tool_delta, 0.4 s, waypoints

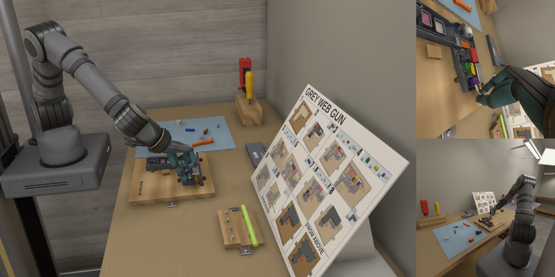R -83 483 815, 19 96 -19, 79 -4 61, 0, tips 13 32 105, 14 47 106, 5 37 59. Base. Camera 535, -2 42 91, 100 6 0

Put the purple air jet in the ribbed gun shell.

R502500503500500500500t500503500i500496499m500500500 B500500500
